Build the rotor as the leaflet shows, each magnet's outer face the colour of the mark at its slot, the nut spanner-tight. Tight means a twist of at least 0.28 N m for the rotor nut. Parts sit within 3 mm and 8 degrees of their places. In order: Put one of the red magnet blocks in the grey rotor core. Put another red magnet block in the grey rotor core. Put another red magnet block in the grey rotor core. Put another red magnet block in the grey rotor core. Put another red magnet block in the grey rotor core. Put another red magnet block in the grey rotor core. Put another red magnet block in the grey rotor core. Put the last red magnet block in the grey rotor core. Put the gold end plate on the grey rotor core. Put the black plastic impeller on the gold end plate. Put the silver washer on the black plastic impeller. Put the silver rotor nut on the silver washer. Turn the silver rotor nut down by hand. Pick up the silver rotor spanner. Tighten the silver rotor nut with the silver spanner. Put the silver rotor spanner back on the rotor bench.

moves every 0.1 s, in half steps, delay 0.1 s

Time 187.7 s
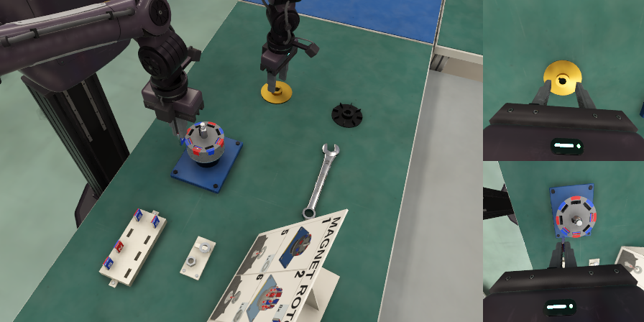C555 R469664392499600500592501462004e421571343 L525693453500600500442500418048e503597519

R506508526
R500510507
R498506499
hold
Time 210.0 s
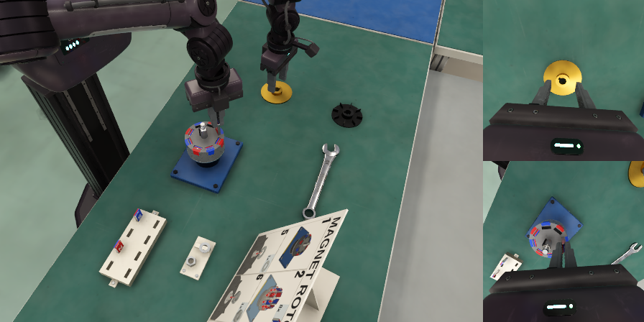C555 R486669398500600500592500538004e430570356 L525692453500600500442500418048e503597519

hold
R497508500
R496518499
R496524499
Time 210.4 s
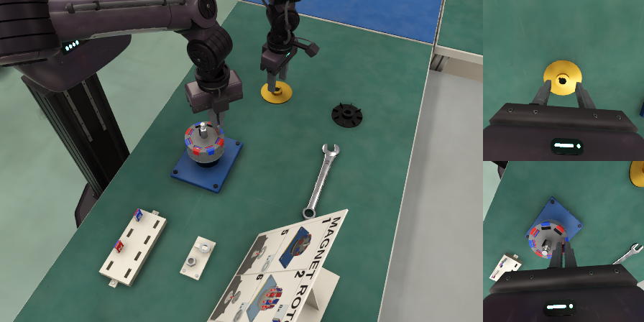C555 R486671398500600500592500538004e430571356 L525692453500600500442500418048e503597519

R497526498
R497520498
R496510499
R496504499
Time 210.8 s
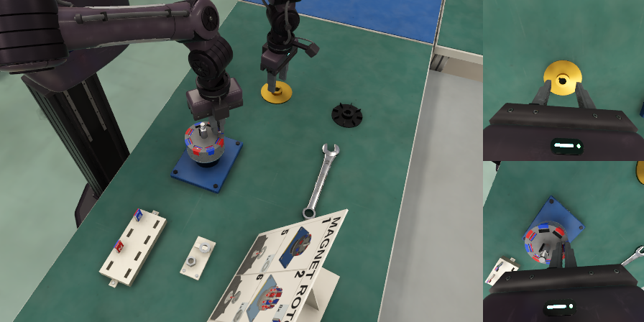C555 R486675398500600500592500538004e432574356 L525693453500600500442500418048e503597519

hold
hold
hold
R496498499500500500511
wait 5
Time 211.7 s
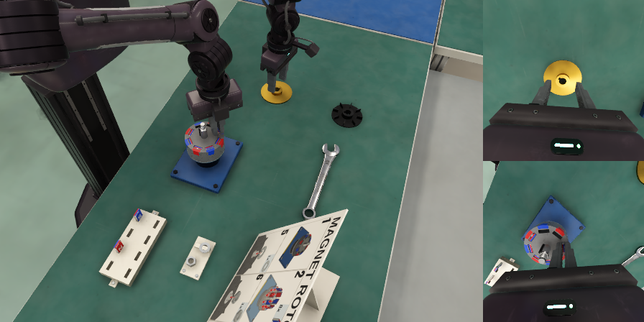C555 R486676398500600500592500538004e431574355 L525693453500600500442500418048e503597519

hold
hold
hold
hold
hold
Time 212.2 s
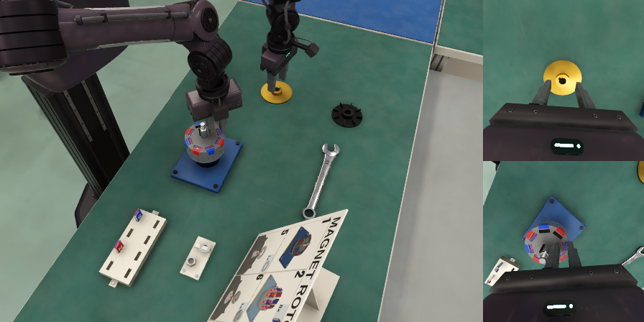C555 R486676398500600500592500538015e432574356 L525692453500600500442500418048e503597519

R497500500
hold
hold
R497498500
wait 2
R504486495
R508476486
R508480454
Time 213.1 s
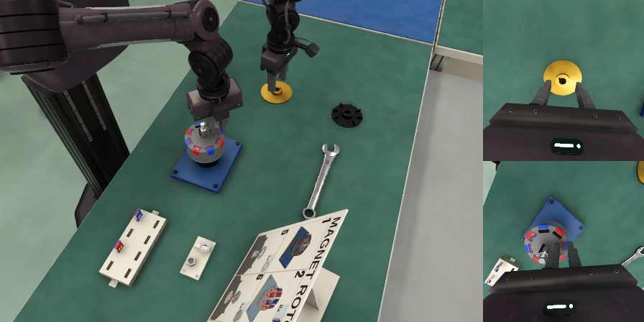C555 R487674397500600500592500538015e431573356 L525692453500600500442500418048e503597519

R503490421498498499500
R478500400
R449506396500502500500
R430510402500508500500
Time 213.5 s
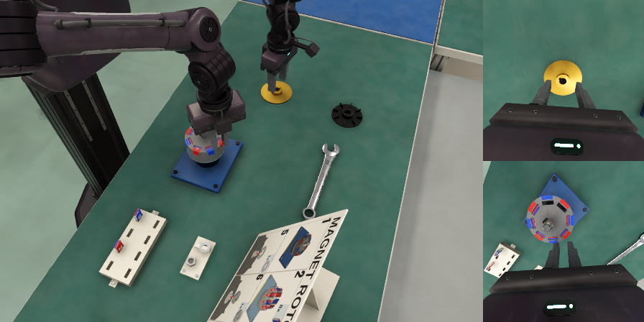C555 R485673379500600500592500539015e422571345 L525693453500600500442500418048e504597519

R420512410500514500500e431494438
R413514415500520500500
R412516421500528500500
R409518421499536502500
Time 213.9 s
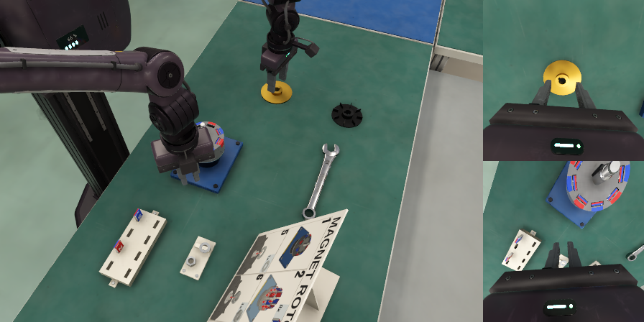C555 R468676360501600500596499527015e404570331 L525692453500600500442500418048e503597519

R406520425499540502500e410528447
R406524429500548500500e401554443
R403528432500554500500e398566450
R411532438500556500500
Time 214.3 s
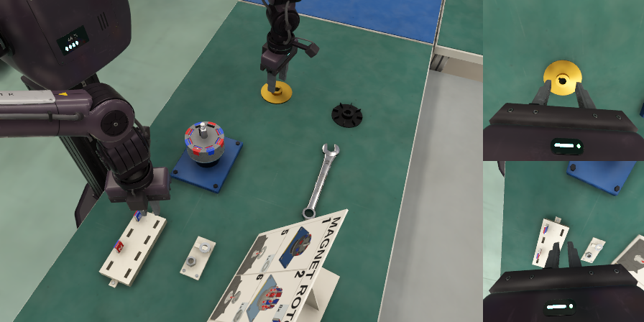C555 R448681343501600500600499493015e381580319 L525692453500600500442500418048e503597519

R425538450500552500500e422548481
R452540470499534502500e458546487
R478536489499514502500
R495526496
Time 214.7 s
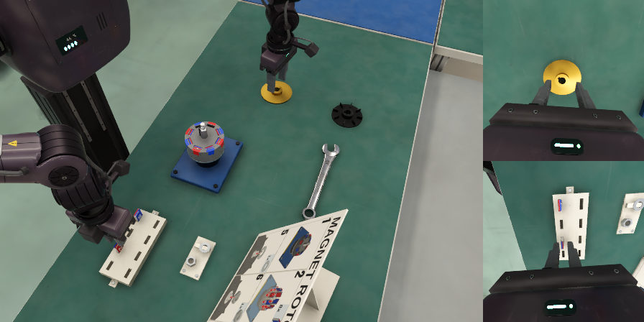C555 R434689334500600500593500462015e370590316 L525692453500600500442500418048e503597519

R500514500
R499506502500500500500
hold
R497498500
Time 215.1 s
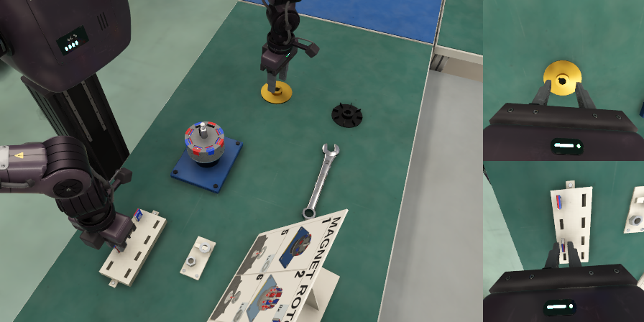C555 R434692334500600500592500462015e370590315 L525693453500600500442500418048e503597519

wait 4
R499498502
hold
hold
hold
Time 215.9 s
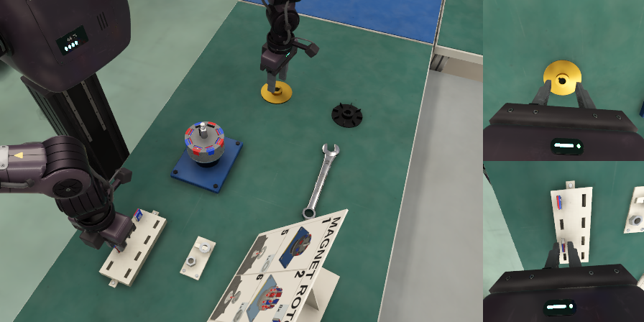C555 R434692334500600500592500462015e370590315 L525692453500600500442500418048e503597519

R500500500500500500485
hold
hold
hold
hold
